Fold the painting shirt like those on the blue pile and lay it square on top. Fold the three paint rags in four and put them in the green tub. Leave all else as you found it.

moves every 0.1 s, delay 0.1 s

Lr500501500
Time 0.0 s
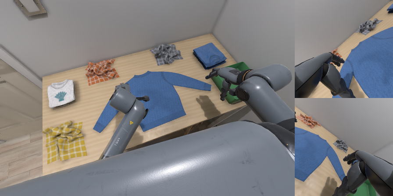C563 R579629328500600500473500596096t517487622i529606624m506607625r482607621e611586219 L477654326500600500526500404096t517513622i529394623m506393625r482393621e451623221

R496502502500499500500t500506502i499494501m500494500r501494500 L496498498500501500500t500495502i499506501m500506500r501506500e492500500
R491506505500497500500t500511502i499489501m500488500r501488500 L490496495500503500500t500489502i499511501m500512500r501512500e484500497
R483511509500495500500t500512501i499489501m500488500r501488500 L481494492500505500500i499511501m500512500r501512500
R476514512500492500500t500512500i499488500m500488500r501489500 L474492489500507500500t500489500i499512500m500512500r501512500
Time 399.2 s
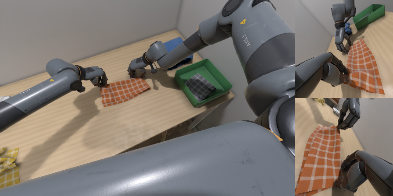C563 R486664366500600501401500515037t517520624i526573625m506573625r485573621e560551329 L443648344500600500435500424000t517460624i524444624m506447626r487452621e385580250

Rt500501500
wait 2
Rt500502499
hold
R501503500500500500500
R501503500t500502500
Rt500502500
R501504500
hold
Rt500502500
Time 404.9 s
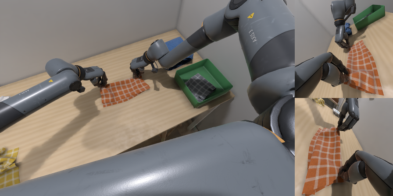C564 R488660363501600500401501515000t515546622i524550625m506548625r487548621e563547328 L444646342500600500435500424000t517460624i524444624m506447626r487452621e385579249

R508474487498500500500 L503489493
R508476486498500500500 L503487493499500499500
R508478486498500499500t502503499i500496498m500500499r500504500 L504486491498500499500
R508479485497500499500 L504484490498500499500
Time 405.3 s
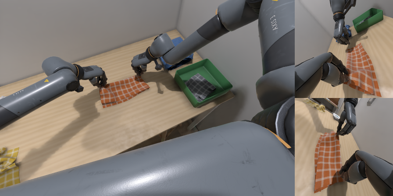C563 R492648357501600498401501515000t515546622i524551625m506549625r487548621e569534326 L445641339501600498435499424000t517460624i524444624m506447626r487452621e383576247

R507479485t503505498i500495497 L504484489498500499500
R507480484498500499500t503509497i499491497m500497498 L504484489
R507481484498500499500t502504498i500494498m500499499 L504485488498500500500
R507482484498500499500t501497500i500498499m500501500 L505486487498500499500
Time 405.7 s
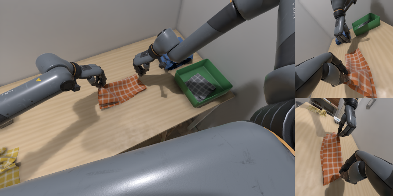C563 R495639351502600496401503515000t516546622i524552625m506550625r487551621e573525323 L447634334501600495435497424000t517460624i524445624m506447626r487452621e381573245

R507483483498500499500t500496500i500499499m500502500 L506486487498500499500
R506484483498500499500t500497500 L506487486498500499500
R506484483498500500500 L506488486
R506486484498500500500i500499500m500502501 L505489486498500500500
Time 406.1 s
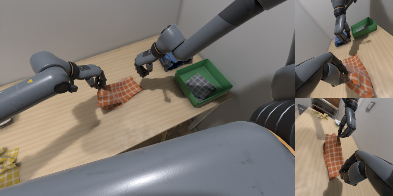C563 R498631343503600493401504515000t516544621i524552625m506551624r487551621e576517319 L450628328503600493435497424000t517460624i524445624m506447626r487452621e379570242

R505488486498500499500e507491493 L505490487498500500500
R505490486498500499500t500497500e511496493 L506491487499500499500
R507491486498500499500i500499500e514498493 L506491486499500499500
R506492486498500499500e513497493 L505492487498500499500
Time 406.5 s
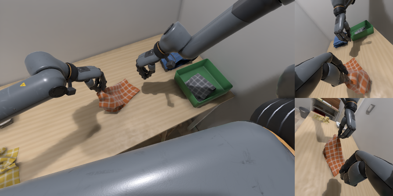C563 R501626337504600491401505515000t515542621i524552625m506552625r487551621e581514316 L452624322503600492435496424000t517460624i524445624m506447626r487452621e378567239

R505493489e508498495 L504494490
R503496493e505498496 L503496493
Rt501501500e502500499
hold
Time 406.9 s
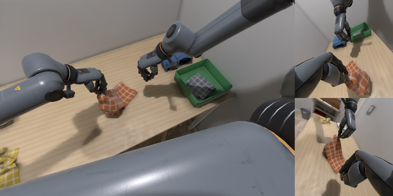C563 R502625334504599490401506515000t515541621i524552625m506552625r487551621e584514314 L453622319504599490435495424000t517460624i524445624m506447626r487452621e377566238

Ri500499499m500499500
hold
R500500499
hold
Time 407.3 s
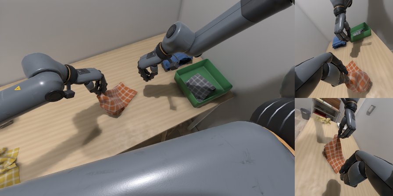C563 R502625334504599490401506515000t516541621i524552625m506552625r487551621e584514314 L453623319504599490435495424000t517460624i524445624m506447626r487452621e377566238

hold
Rt501501500 L499499501
Rm500499499
Ri500498499 L500500500
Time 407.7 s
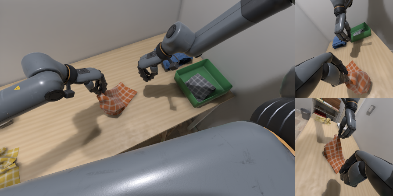C563 R502625334504599490401506515000t516541621i524552625m506552625r487551621e584514314 L453622319504599490435495424000t517460624i524445624m506447626r487452621e377566238

Rt501502500
Ri500498500m500499500
Rm500498500
hold
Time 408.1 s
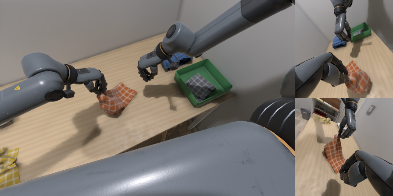C563 R502625334504599490401506515000t516542622i524553625m506552625r487551621e584514314 L453622319504599490435495424000t517460624i524445624m506447626r487452621e377566238

Rm500498499
R498500502500499500500t501500500i500499499m500500499r500502500 L499500501
R495500506500497500500t500492501i501507500m500510501r499508500 L496502502500499501500
R490501510501494500500t500481502i502519501m500514501r498520501 L492504503501498502500
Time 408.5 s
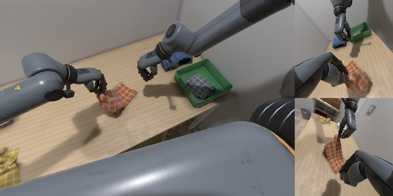C563 R502625335504599490401506514000t516541622i524552625m506552625r487552621e583514315 L453623320504599490435495424000t517460624i524445624m506447626r487452621e377566238

R484503516503491500500t500478501i502521500m500517500r498522501 L488507504502496502500
R480504518503488501500t500484500i502516500m500510499r499515499 L486508505502495502500
R479505519503487501500m500510499 L484510505502495503500
R479506518503487501500t501498500i500502499r500501499 L484511505502495503500
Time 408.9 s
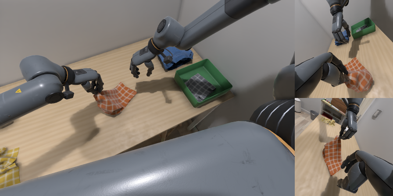C563 R495626341505600494400504500034t516520623i526573625m506568625r485574621e577517319 L448626321501600493440495420000t517460624i524445624m506447626r487452621e377566236

R480507516504487501500 L484512505502495503500
R480507514503487501500 L484513504502495502500
R481508511502487501500 L484513503502495501500
R481509509501487501500 L483514503502496501500
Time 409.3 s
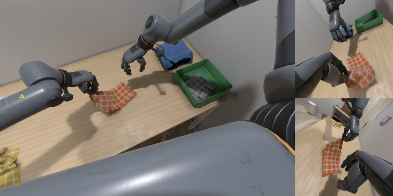C563 R485630349503600499403503478038t517519623i526574624m506574625r485574621e566525325 L440632324498600496447495415000t517460624i524445624m506447626r487452621e377567233

R482511508501487501500 L484515503501496500500
R482512508500487501500 L484516503501495500500
R482513507500487501500 L484516503502495500500
R482514505500487501500 L484517502501495499500
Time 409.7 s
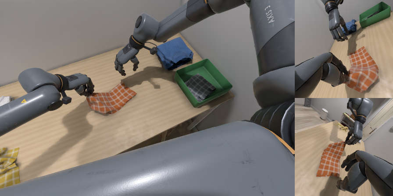C563 R477635352502600500409502459038t517519623i526574624m506574625r485574621e556534328 L432638325498600497453497412000t517460624i524445624m506447626r487452621e377569230

R482516504500487501500 L484517502501495499500
R483516503500487500500 L485518501502496500500
R485516501500488500500 L486518501502496500500
R487514499500490501500 L488515501501496499500
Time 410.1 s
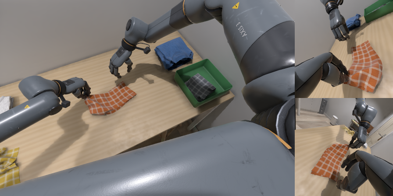C563 R469642353501600500418500442038t517519623i526574624m506574625r485574621e546544329 L426646326499600499459499409000t517460624i524445624m506447626r487452621e378572227

R490511498500493501500 L491511500e500501499
R494507499500495500500 L495507500501498500500
R498503499500498500500 L498503500
hold
